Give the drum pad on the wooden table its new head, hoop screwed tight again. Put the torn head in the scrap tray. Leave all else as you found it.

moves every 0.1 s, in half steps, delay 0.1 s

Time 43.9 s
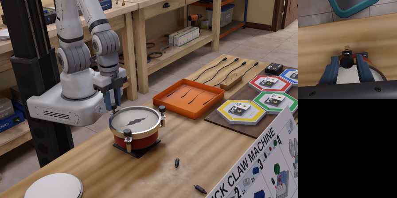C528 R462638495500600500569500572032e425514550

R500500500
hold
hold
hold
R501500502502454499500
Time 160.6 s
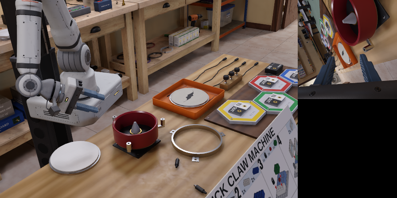C528 R446631485589543518456589507045e406524516

R377556482489554466500
R381566489485554469500
R387576495483552474500
R399582501482548478500
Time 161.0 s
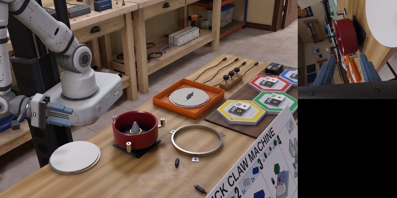C528 R421643482596521480480598510045e376540507

R432584500486536485500
R465576499492524492500
R489548497
R498518499498504501500
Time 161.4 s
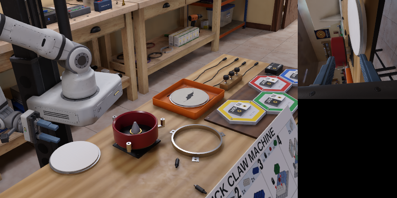C528 R412658482591511461490599505045e357558504

hold
hold
R494516485499508498469
R490530472499516496500
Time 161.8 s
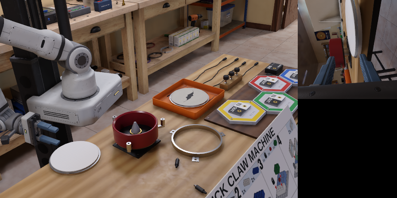C528 R411659481591511459490599505043e356559503

R488538464499520496500
R493534465497520497500
R501520475498514499500
R510508483
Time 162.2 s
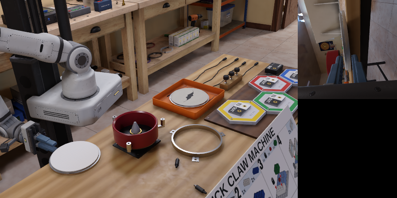C528 R410665475585508448493600504014e353568498

R516500490
R516500491
hold
R503500497
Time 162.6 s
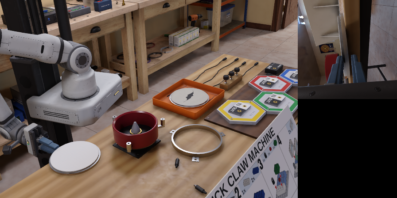C528 R413666473585508448493600504014e356568496

hold
hold
R500498500500500500486
hold
hold
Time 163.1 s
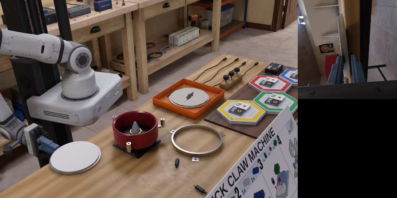C528 R413665472585508448493600504008e356568496

hold
hold
hold
R500472500
R502442499
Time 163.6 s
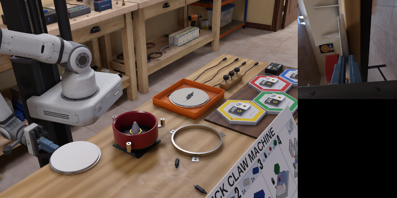C528 R413665472585508448493600504006e356566497

R511416495
R520404488499496498500
R533398483500486500500
R543402482500476500500
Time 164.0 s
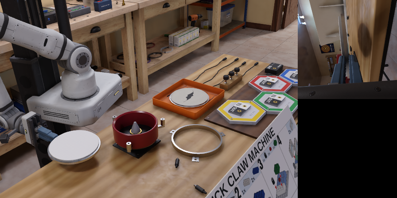C528 R415648471586509449493600504006e369547503

R555420483501466502500
R562442483501462502500
R567464486501458502500
R572478491499456502500
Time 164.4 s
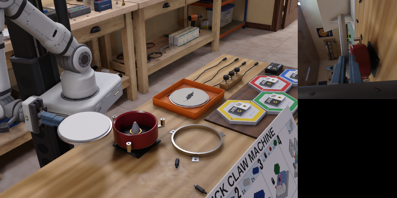C528 R427633467595511472489599503006e386536505

R576484496499454502500
R577486502501454502500
R577486510501454502500
R578486514501454504500
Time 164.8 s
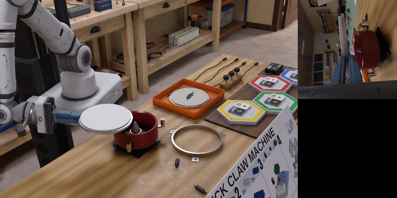C528 R443629467599513504487599499006e399536499

R582486519501456502500
R580492522501464502500
R563524518500478500500
R541556514
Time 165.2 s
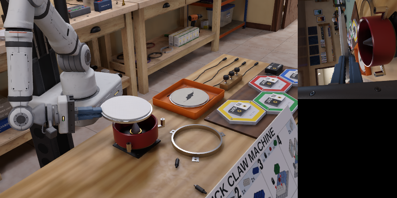C528 R459627471593515532486599495006e411538495

R518566505500500500500
R504554501
R494534500499502498500
R489520497501500496500
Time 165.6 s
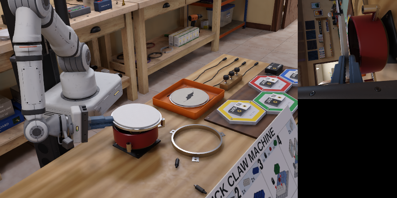C528 R463639472593515533486599495006e411545487

R491516496504500493500
R495520497504500491500
R500524500
R502522501501500496500
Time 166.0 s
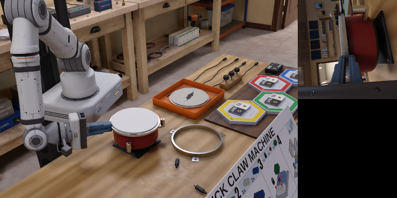C528 R461643471594509534491600497006e410551482

R502512501
R500506500
hold
hold
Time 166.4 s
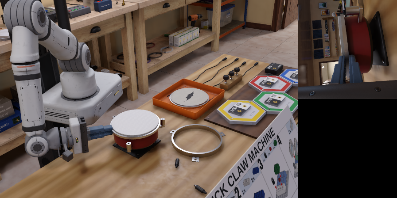C528 R462645472594507534493600497006e410553480

R500502500501500502520
hold
hold
hold
hold
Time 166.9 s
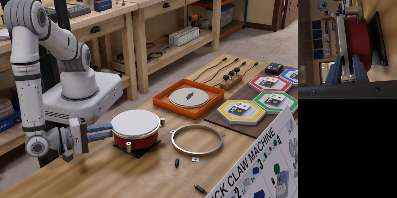C528 R462646472594508534493600498026e410553480

hold
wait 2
R489500497
R479496493500500500504
R475470490
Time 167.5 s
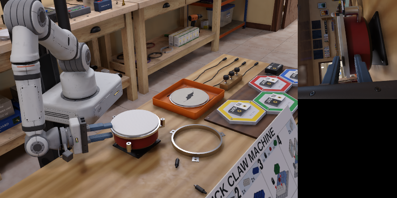C528 R460646471594508534492600498026e408553480

R479438493498498501500
R500410508498490507500
R525402524496478516500
R549414543490464525500
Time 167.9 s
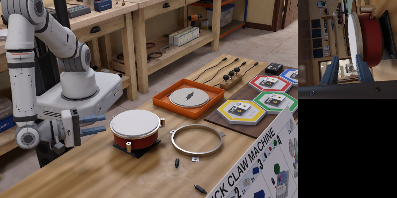C528 R458632471592511538489599496030e411540492

R558436553486452533500
R556458555483448536500
R551472550478448535500
R546484546473450532500
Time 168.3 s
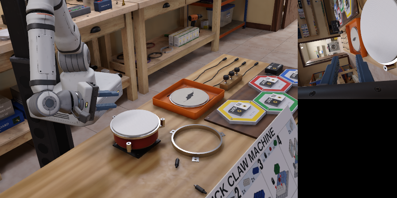C528 R470620482569536562470593479030e425528508

R541492538469450531500
R541502530466450528500
R541510522463452524500
R545520515460452521500
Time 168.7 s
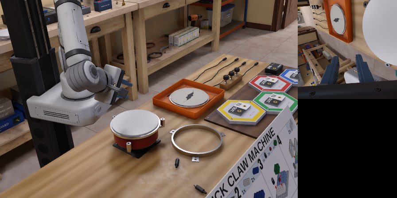C528 R479619489534563570465577447030e435524518

R550526509457452518500
R558532507456452512500
R567538503454454506500
R576546504453454502500
